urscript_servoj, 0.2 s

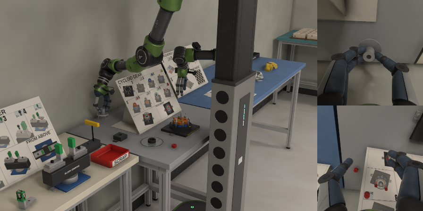R joints -20 -27 114 -40 -91 -84, 291 -220 132, 0 0 -100, -26 97 0, 81, tips 0 -50 145, 12 49 147, -12 48 147. L joints -14 20 56 -39 -86 -73, 558 176 80, 0 0 -100, 5 100 0, 17, tips 0 17 145, 12 -17 146, -12 -17 147. Torso joints 842. Base. Camera -832 1705 856, 52 -78 -35, -83 -56 0
servoj([-0.3518, -0.4759, 1.9922, -0.6936, -1.5798, -1.4652]) # right
rq_move(90) # right
set_thumb([0.000, -0.050, 0.145]) # right
set_index([0.012, 0.049, 0.147]) # right
set_middle([-0.012, 0.048, 0.147]) # right
servoj([-0.2386, 0.3441, 0.9843, -0.6854, -1.4986, -1.2697]) # left
rq_move(221) # left
set_thumb([0.000, 0.017, 0.145]) # left
set_index([0.012, -0.017, 0.146]) # left
set_middle([-0.012, -0.017, 0.147]) # left
set_torso([0.842])
set_base([0.000, 0.000, 0.0000])

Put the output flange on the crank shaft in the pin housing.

servoj([-0.3524, -0.4769, 1.9939, -0.6941, -1.5805, -1.4650]) # right
rq_move(91) # right
set_index([0.012, 0.048, 0.147]) # right
set_middle([-0.012, 0.049, 0.147]) # right
servoj([-0.1448, 0.1333, 1.3879, -0.6985, -1.4965, -1.5765]) # left
rq_move(251) # left
set_thumb([0.000, 0.008, 0.141]) # left
set_index([0.012, -0.008, 0.143]) # left
set_middle([-0.012, -0.008, 0.144]) # left
